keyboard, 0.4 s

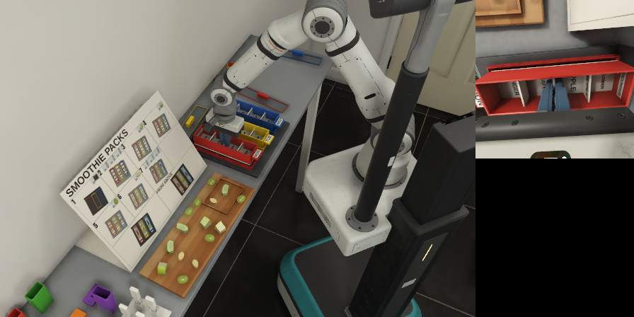R -40 1102 1024, 0 100 0, -89 0 45, 2. Base. Camera 2003, 0 75 66, 100 0 0

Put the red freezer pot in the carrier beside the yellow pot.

> f10 x2
